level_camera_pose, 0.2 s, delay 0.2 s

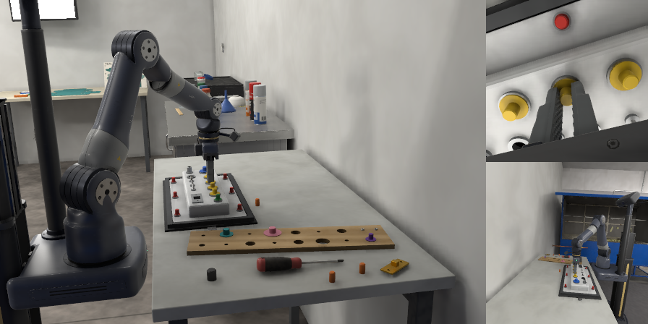R -116 462 1529, -1 100 0, 15 0 -99, 13. Base. Camera 531, -1 26 97, 100 3 0
R471616632499600500515500401013 B500500500

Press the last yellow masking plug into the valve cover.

R471615632500600499515500401027
